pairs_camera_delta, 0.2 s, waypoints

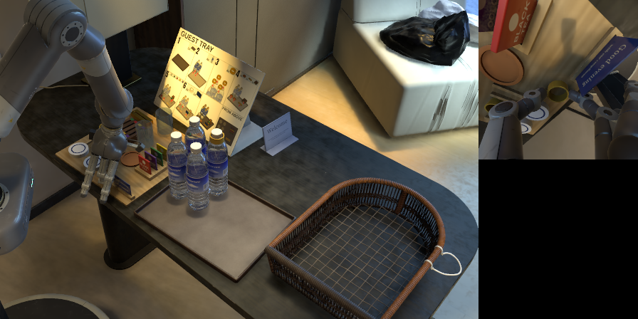R -413 40 1669, -23 71 66, -18 64 -75, 38, tips 0 -33 176, 30 119 161, 0 29 178, -30 118 163. Base. Camera 1934, 2 -75 -66

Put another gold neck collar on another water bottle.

position x=+16 y=-55 z=-64 rotation rx=+0.2 ry=-0.1 rz=-0.2 grip=-14 thumb thumb_x=+0 thumb_y=+4 thumb_z=-1 index index_x=+0 index_y=-8 index_z=+5 middle middle_x=+0 middle_y=-4 middle_z=-1 ring ring_x=+0 ring_y=-4 ring_z=+2 | base forward=+0 left=+0 turn_left=+0.1
